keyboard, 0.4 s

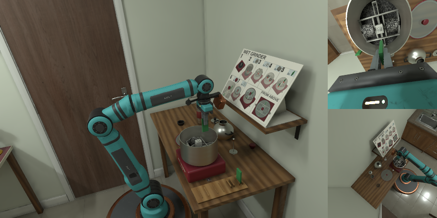R 153 624 1028, 0 100 0, -25 0 97, 9. Camera 926, -5 45 89, 99 12 0

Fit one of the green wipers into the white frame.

> d9 f29 s1 i5 l1 x9
